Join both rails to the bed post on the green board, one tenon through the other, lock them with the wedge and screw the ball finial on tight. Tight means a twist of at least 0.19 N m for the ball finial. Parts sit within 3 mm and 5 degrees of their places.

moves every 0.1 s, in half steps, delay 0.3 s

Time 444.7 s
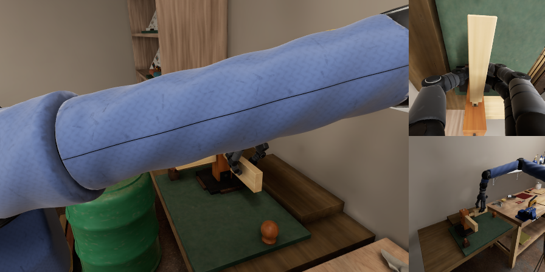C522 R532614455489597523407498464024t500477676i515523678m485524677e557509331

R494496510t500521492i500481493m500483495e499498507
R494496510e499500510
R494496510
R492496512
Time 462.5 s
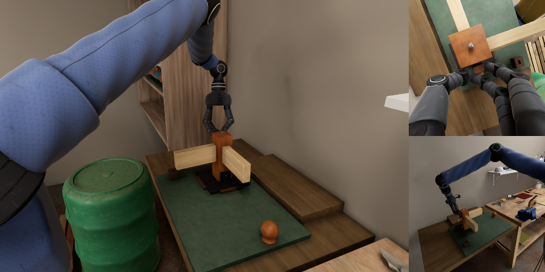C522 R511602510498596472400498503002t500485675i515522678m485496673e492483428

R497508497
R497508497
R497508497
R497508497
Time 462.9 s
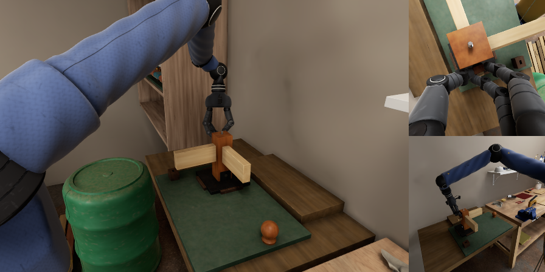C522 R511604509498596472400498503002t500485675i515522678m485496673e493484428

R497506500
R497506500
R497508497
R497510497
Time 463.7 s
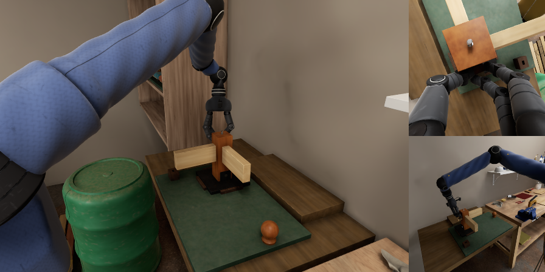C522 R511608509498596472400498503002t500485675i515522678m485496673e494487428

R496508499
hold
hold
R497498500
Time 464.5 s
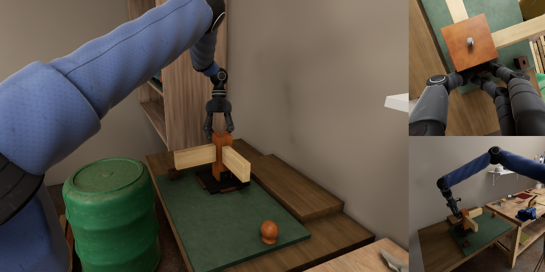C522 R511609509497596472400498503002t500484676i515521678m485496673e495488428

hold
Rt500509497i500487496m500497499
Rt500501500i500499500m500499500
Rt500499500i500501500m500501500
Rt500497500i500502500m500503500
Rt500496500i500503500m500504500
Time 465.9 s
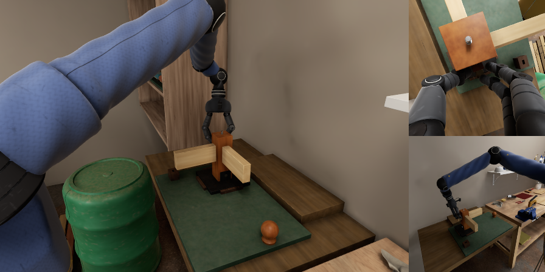C522 R511610509497596472400498503023t500477676i515526678m485518677e495488428

Rm500501500
R499498502m500497499
R497496503t500496501m500496499
hold
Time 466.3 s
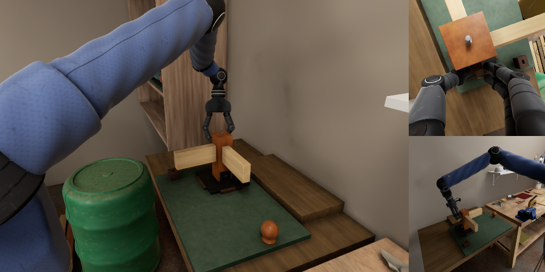C522 R511609510497596472400498503027t500475677i515522678m485526679e495488428

R496496502t500499500i500498499m500498500
R496496502
Rt500503499
R497498500t500505499
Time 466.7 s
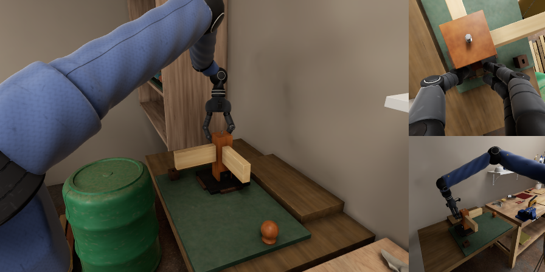C522 R511609510497596472400498503028t500472678i515523679m485523678e494488429

hold
hold
R497488497
R498474496501500498500
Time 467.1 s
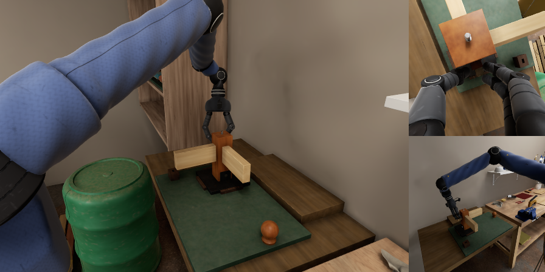C522 R511609511497596472400498503024t500475677i515522678m485522678e494488429

R500454497508496497500
R500438497517492496500t500496500i500503500m500504500
R503428487526486494500t500488500i500513500m500513500e545424420
R508426475533480492500t500480500i500521500m500521500
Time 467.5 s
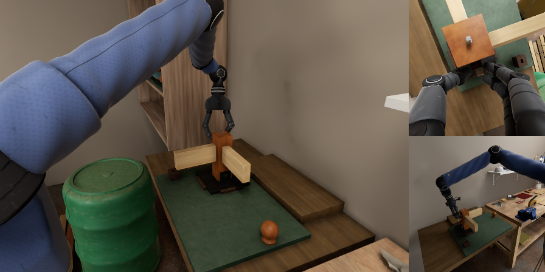C522 R511606510498596473400499503023t500476677i515521678m485522678e494486428

R510426467538476490500t500477500i500525500m500524500
R514430456539474489500
R517436446539470486500
R520446430534466482500e561450349
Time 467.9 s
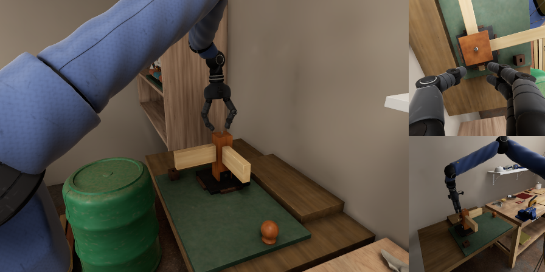C522 R513591508506600493401505491052t500462677i515536678m485536678e503470411

R520462415528462479500e553460353
R521484405520464480500e549476366
R524504402513466482500e545494383
R524524405503470484500e549518403
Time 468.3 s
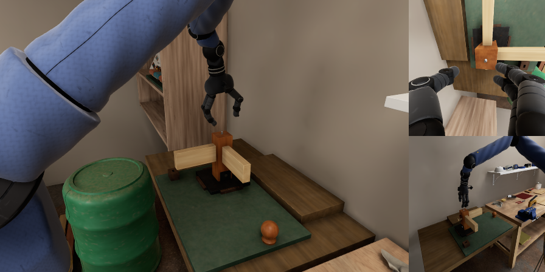C522 R517579495517596522407523471077t500450677i515549678m485549678e517457379

R521536408496474486500e566550417
R520542412492476488500e561556429
R520546412488478490500e542540439
R519546413487478491500e545552438
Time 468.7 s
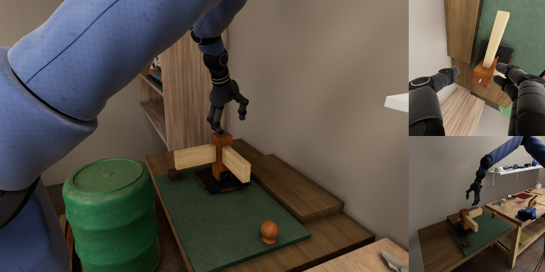C522 R522580477523591534419537454077t500450677i515549678m485549678e526454353

R518544415485476493500e556570435
R522548416484474494500e557582433
R525548416484474494500e542564436
R525548416481472497500e531554437
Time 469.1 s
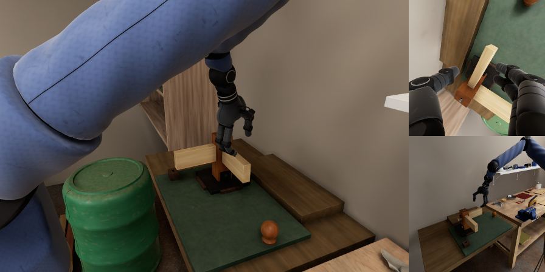C522 R527591455524592532434539436077t500450677i515549678m485549678e537464338

R523546417480470499500e533566434
R526548420479468500500e529564438
R529550420476464503500e519546448
R531548421475462508500e511534457
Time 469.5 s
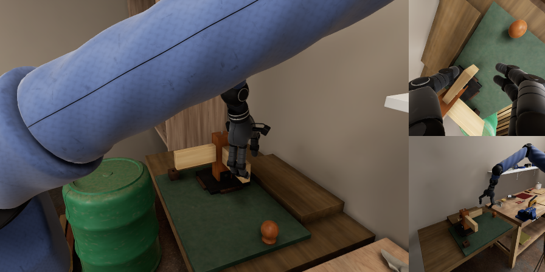C522 R533602437521595525450532419077t500450677i515549678m485549678e546478323

R531550424474462512500e514542459
R531548430475460513500e519560466
R530548441477464515500e518556482
R521550460485476511500e513538498
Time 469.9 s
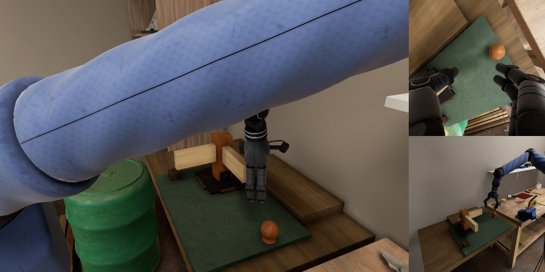C522 R539612421514598515471518406077t500450677i515549678m485549678e550488311

R510544479492486506500
R499530492496494502500
R497518497
R497506500
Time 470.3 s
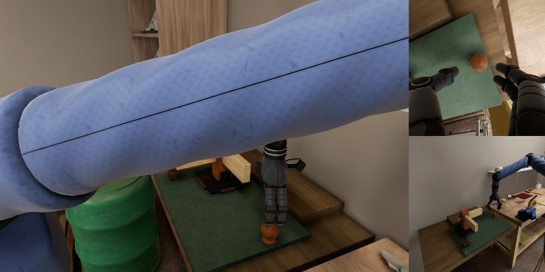C522 R545624408501600502494502400077t500450677i515549678m485549678e554498306

hold
hold
hold
hold
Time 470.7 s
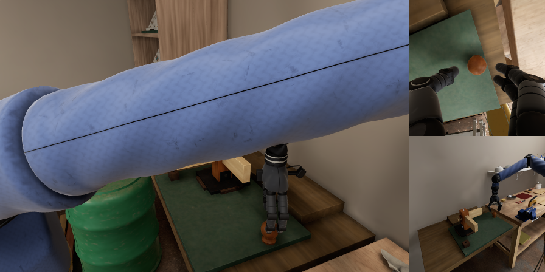C522 R546629406500600500497500400077t500450677i515549678m485549678e555501307

hold
R496496502
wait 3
R497500500
R499504502
R499508502
R497508500
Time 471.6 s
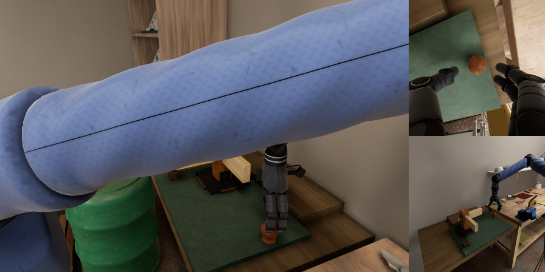C522 R545629407500600500497500400077t500450677i515549678m485549678e555501308

R498508499
R498508499
R497508500
R497506500499500502500
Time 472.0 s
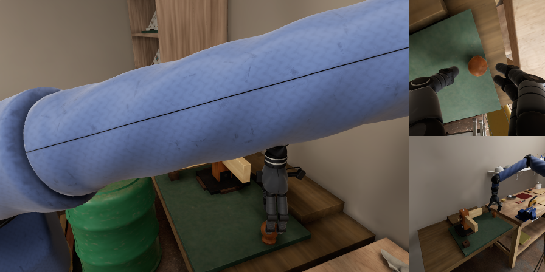C522 R546631407500600500497500400077t500450677i515549678m485549678e555502308

R497506500
R497508500t500501500i500498500m500498500
R496508499t500503500
R496508499t500501500i500499500m500499500
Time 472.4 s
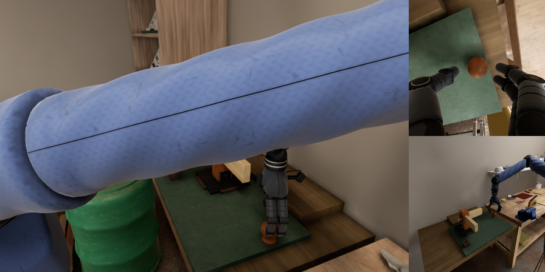C522 R546633407500600500497500400077t500450677i515549678m485549678e555503309

R497508500t500503500i500498500m500498500
R497508500t500509499i500493500m500493499
R497508500t500504500i500495500m500495500
R497508500t500507499i500494499m500494499
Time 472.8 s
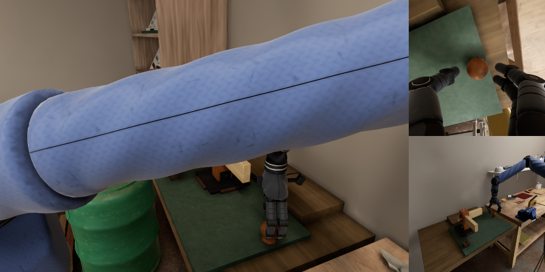C522 R546635407500600500497500400075t500451677i515548678m485548678e556504310

R497506500t500500501i500499500m500499500
R497506500t500503500i500498500m500498500e504518495
R497508500t500500501i500500501m500500501e504520498
R497508500t500504499i500498500m500498500e504516498
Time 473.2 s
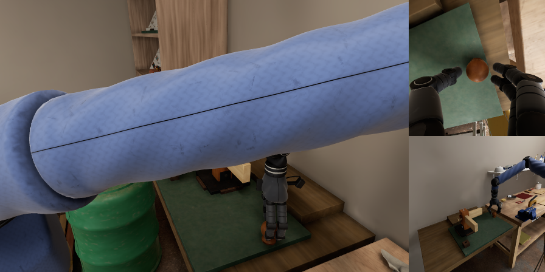C522 R546638407500600499497499400063t500457676i515543678m485543678e556506310

R496504502t500501500i500499500m500499500
Ri500498500m500498500
Rt500499500
Rt500499500
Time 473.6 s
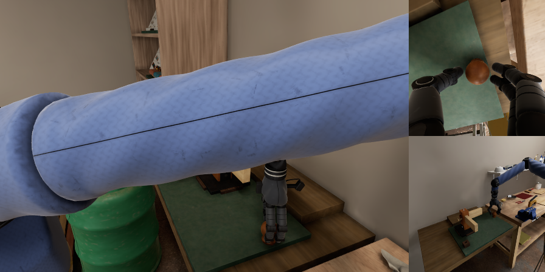C522 R546640407500600500497499400060t500459677i515542678m485542678e557508310

Rt500502500i500499500m500499500
Rt500505500i500490500m500490500
hold
Rt500505500i500495500m500495500
Rt500501500
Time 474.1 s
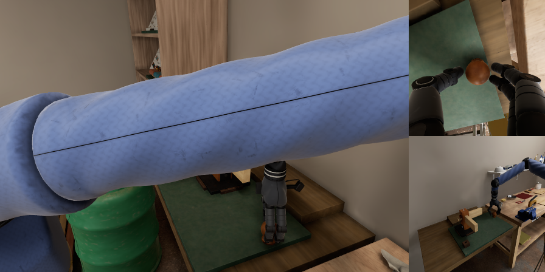C522 R546641407500600500497500400057t500460677i515540678m485539678e557509310

Rt500511497i500493498m500493498
Rt500519494i500486496m500486496
Rt500524492i500482495m500482495
Ri500482495
R497490500t500523493i500481495m500482495
R497480500
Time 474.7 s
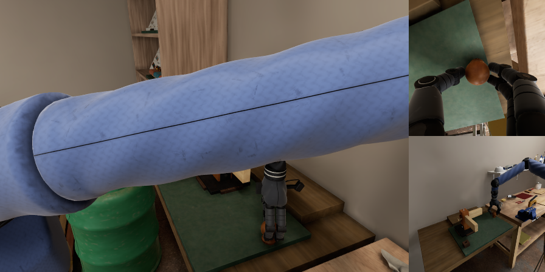C522 R546641407500600500497500400044t500466676i515533678m485532678e557509310

R497466503501496498500i500482495
R498452509503494497500
R500440524507486492500
R503434542510478488500e490466502
R503430561513470482500
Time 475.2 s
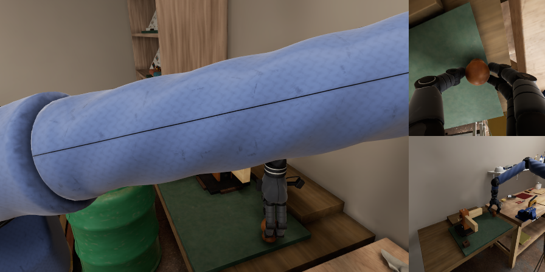C522 R546637407500600500498500400044t500466676i515532678m485532678e556507309

R503426571513464479500
R497424574511460481500
R496426575508460481500e488460529
R490428579507458480500e485454539
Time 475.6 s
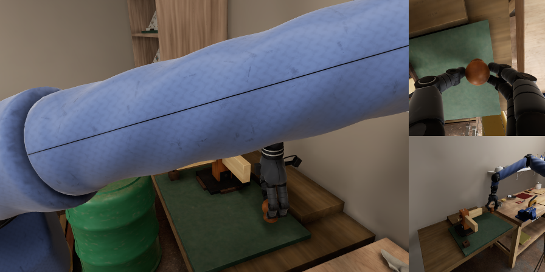C522 R547624416508599508514507401044t500466676i515532678m485532678e554500310

R486430580503458481500
R481434581499458483500
R477436583497458485500
R471440583493456486500
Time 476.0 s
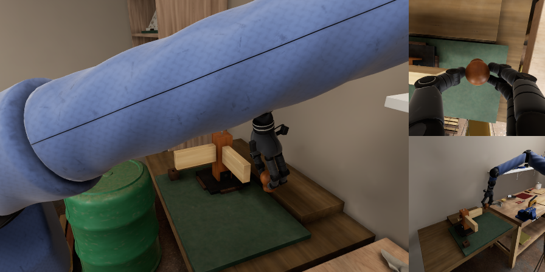C522 R547608433519597518544508411044t500466676i515532678m485532678e551490318

R465442584491456489500e472456576
R458446585489456491500e467456582
R454450587487454494500e463462587
R450456586483454498500
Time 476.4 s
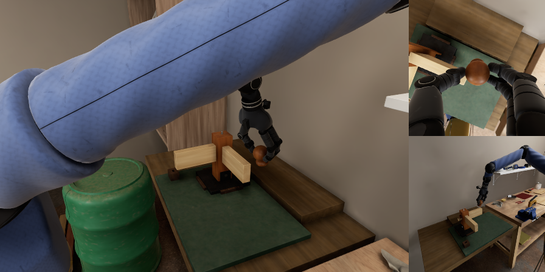C522 R543595451523595522571499429044t500466676i515532678m485532678e547480332

R447458584480454502500
R441464581479454506500
R437470583479456509500
R436476577480458511500
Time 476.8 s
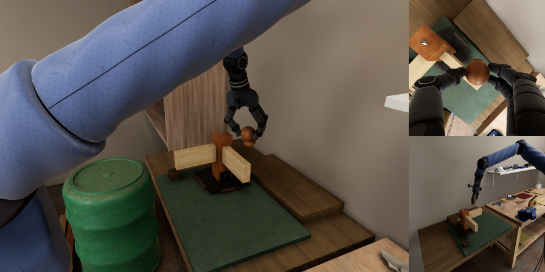C522 R536586467521596520588490454044t500466676i515532678m485532678e538471352

R441480568481462513500e442490598
R453492552485470511500
R463504537489480509500
R479514519495488506500
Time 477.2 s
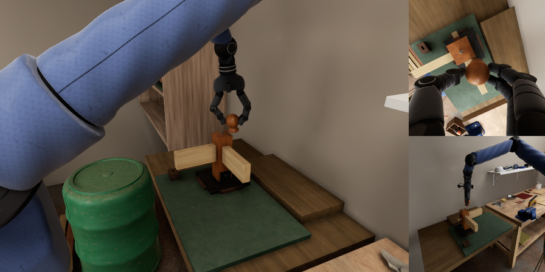C522 R523579485511599510599491488044t500466676i515532678m485532678e527466374

R491514508
R497508500
R496502499500500500500
hold
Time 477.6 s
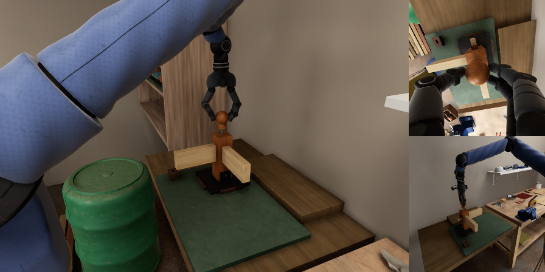C522 R514579495501600500600499510044t500466676i515532678m485532678e520466387

hold
hold
R497498503
R498502506499500502500
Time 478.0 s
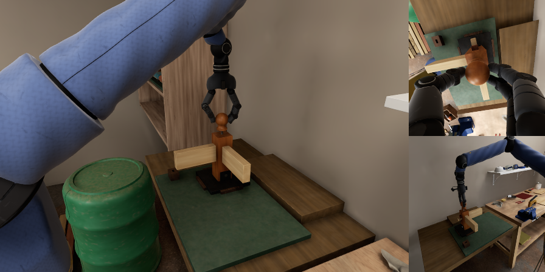C522 R514581495501600500599499510044t500466676i515532678m485532678e520467388

R498504506
R496506502
R496504499
R496502499
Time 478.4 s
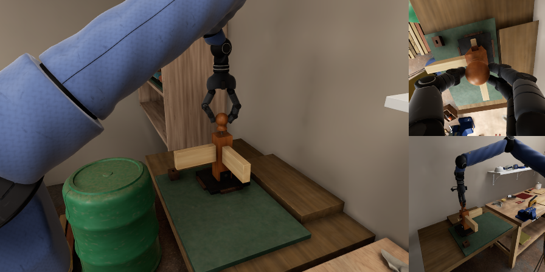C522 R514581496500600500599500510044t500466676i515532678m485532678e520468389

R497502500
R497504500
R497506500
R496506499
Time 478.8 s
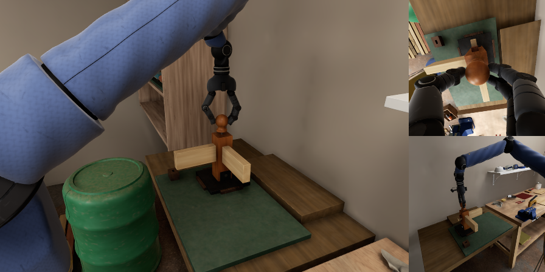C522 R514583496500600500599500510044t500466676i515532678m485532678e520469389

R496506499
R496504502
R496504502
R496504502
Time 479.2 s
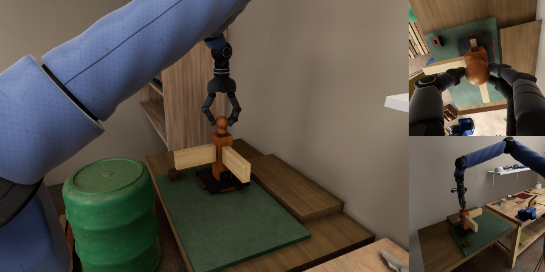C522 R514585496500600500599500510044t500466676i515532678m485532678e520469390

hold
R496504502
R496498502
hold
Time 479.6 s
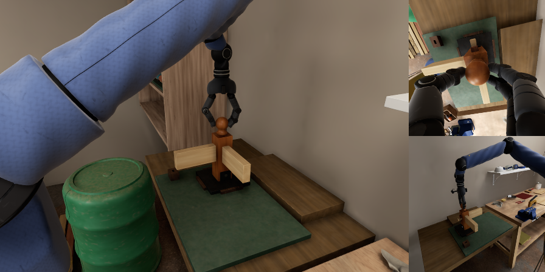C522 R514586496500600500599500510044t500466676i515532677m485532678e521470390

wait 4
R496498502500518500500t500521494
R496498502500538500500t500520495i500483496m500483496
R496500502500558500500t500519495i500484496m500484496
R494500500498576499500i500485496
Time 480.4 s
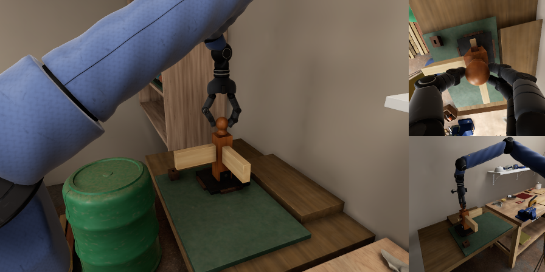C522 R514585496500600500600500509044t500466676i515532677m485532678e521470390

R496500502500590497500t500518495m500485496
R496500502500596497500t500516495i500486496
R497500500501598498500t500516496i500486497m500486497
R496500502500600500500
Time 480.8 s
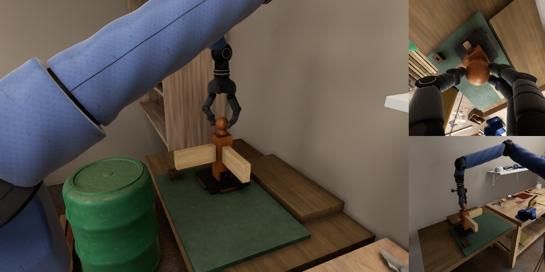C522 R514585496500600499595500470044t500466676i515532678m485532678e523474390

R494500500498600499500e512530508
R494500500500600497500
R494500500500600497500t500515496
R496500499500600500500
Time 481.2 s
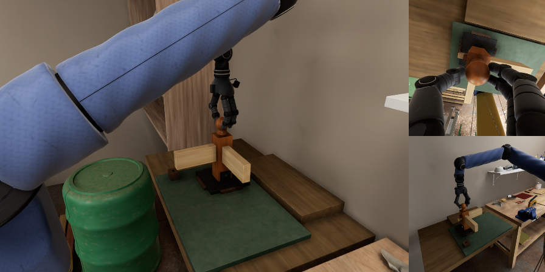C522 R514586496500600500543500410044t500466676i515533678m485533678e528481390

R496500499500596500500i500486497e505516507
R496500499498592499500t500514497i500487497m500487497e493494505
R494500500498590499500
R494500500500588500500e506518505
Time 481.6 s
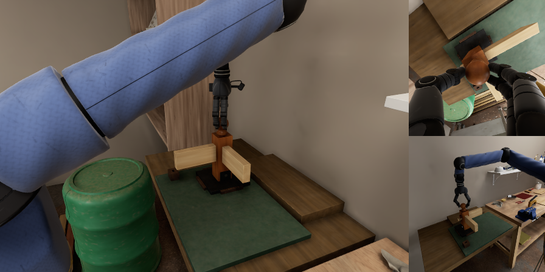C522 R515586496500600500471500404044t500466676i515533678m485532678e531486390

R494500500500588500500i500489497m500489497e497500503
R496500499498592499500t500514496e495496506
R494500500498596499500
R494500500500594500500m500490497e503510503
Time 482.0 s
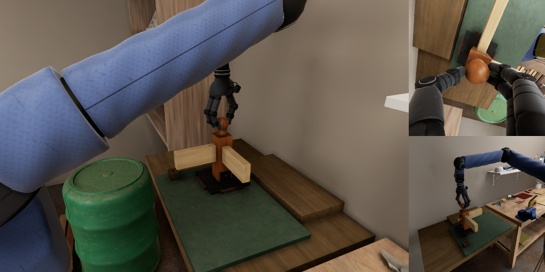C522 R515586496500600500418500442044t500465676i515532678m485532678e531487390

R496500499501590498500e496496502
R496500499501588498500t500517496i500489497m500489497
R494500500500588500500i500488497m500488497e507520504
R497500500500588500500t500518495e496498505
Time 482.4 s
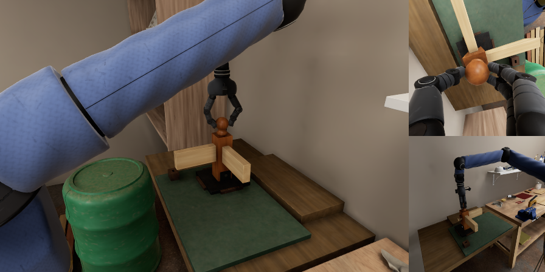C522 R515586496500600500400500508044t500465676i515532678m485531678e530486390

R496500499500592500500e496496505
R494500500500596500500
R496500499500594500500e503508503
R496500499501590498500e496494502
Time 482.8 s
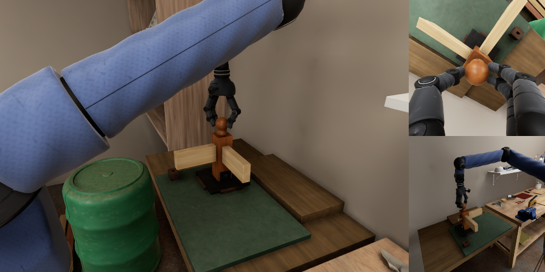C522 R515586496501600499426501567044t500465676i515532677m485531677e530486390

R493500499501586498500
R494500500500586500500e507520504
R494500500500586500500t500513497i500491498m500491498e495492503
R494500500501584498500t500504499i500497499m500497499e487478502
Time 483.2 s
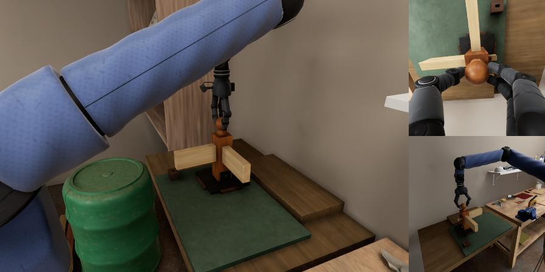C522 R515586496501600500486501599044t500465676i515531677m485531677e530485390

R493500499501580498500t500499500i500501500m500501500
R494500500500566500500t500498500i500502500m500502500
R498500499500546500500t500496500i500503500m500502500
R498498496500508500500t500495500i500504500m500502500
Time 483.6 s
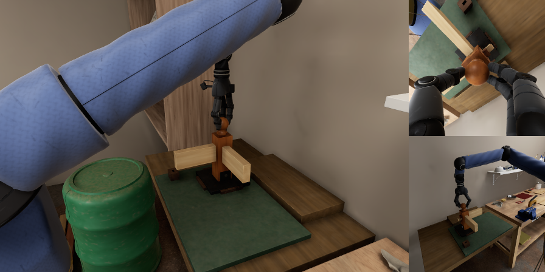C522 R514586496500600500548500588045t500464676i515532677m485533678e529483390

R497496497500470500500t500497500e496492502
R496496499500442500500i500503500m500503500
R496496502500424500500
R497498500500410500500i500502500e486480504
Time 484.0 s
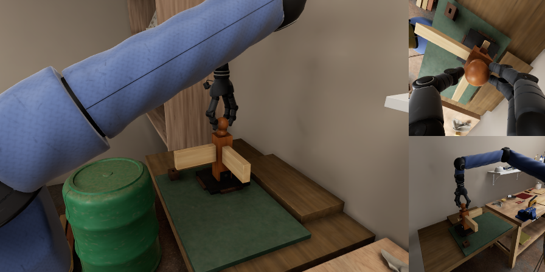C522 R514586496500600500565500576053t500461676i515536678m485536678e530486390

R500498500499402502500
R498496499499400502500m500501500e483474501
R498498499500400500500
R497496500502400501500e482474503
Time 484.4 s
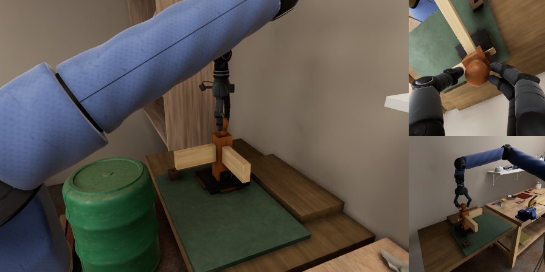C522 R514586496500600500520500598055t500460676i515538678m485538678e528481390

R497498500500400503500
R499496502499400502500
R499498502500400500500e475472508
R497496500500400500500
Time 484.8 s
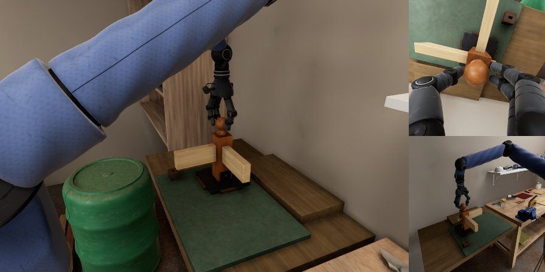C522 R515586496500600500440500580056t500460676i515538678m485539678e524475390

R496496499500400500500
R497496500500400503500e474472506
R499498502500398503500
R496498502502396501500
